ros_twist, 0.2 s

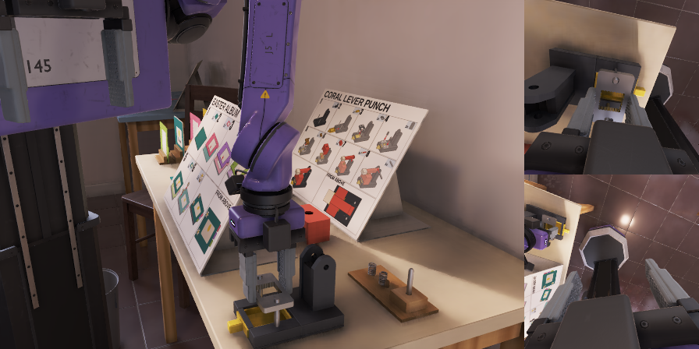R 333 -132 1134, 0 0 -100, 0 -100 0, 94. L 389 92 845, 1 0 -100, -52 -85 -1, 44. Base. Camera 726 -351 1190, -59 75 -30, 79 61 -1

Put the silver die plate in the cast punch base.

right_twist: {linear: {x: 0.000, y: 0.000, z: 0.000}, angular: {x: 0.00, y: 0.00, z: 0.00}}
right_gripper: {position: 0.094}
left_twist: {linear: {x: -0.002, y: 0.001, z: -0.068}, angular: {x: -0.01, y: 0.02, z: 0.00}}
left_gripper: {position: 0.034}
cmd_vel: {linear: {x: 0.000, y: 0.000}, angular: {z: 0.00}}
